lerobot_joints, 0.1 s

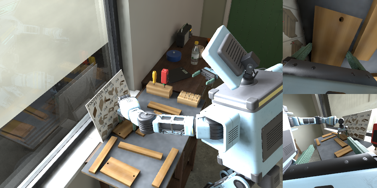R joints 58 55 -46 100 152 -57 -86, 459 -156 1071, -1 100 1, 100 1 0, 110. L joints 97 39 -93 56 89 -77 -59, 603 379 871, -1 0 -100, -97 -25 1, 110. Torso joints 470. Base. Camera -410 1015 2078, 62 -47 -62, -62 -78 -4
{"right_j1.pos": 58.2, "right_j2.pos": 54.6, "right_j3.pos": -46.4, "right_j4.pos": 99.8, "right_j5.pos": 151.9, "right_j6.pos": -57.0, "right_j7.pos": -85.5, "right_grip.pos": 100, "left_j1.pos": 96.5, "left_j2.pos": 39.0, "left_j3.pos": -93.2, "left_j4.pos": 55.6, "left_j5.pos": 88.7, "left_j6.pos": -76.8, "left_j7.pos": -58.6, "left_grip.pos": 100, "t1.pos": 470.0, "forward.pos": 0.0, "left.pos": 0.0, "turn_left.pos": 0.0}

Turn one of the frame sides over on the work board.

{"right_j1.pos": 56.9, "right_j2.pos": 52.5, "right_j3.pos": -44.3, "right_j4.pos": 101.0, "right_j5.pos": 148.5, "right_j6.pos": -55.8, "right_j7.pos": -82.9, "right_grip.pos": 100, "left_j1.pos": 97.6, "left_j2.pos": 40.0, "left_j3.pos": -93.2, "left_j4.pos": 57.5, "left_j5.pos": 88.7, "left_j6.pos": -77.8, "left_j7.pos": -57.7, "left_grip.pos": 91, "t1.pos": 469.6, "forward.pos": 0.0, "left.pos": -0.1, "turn_left.pos": 0.0}
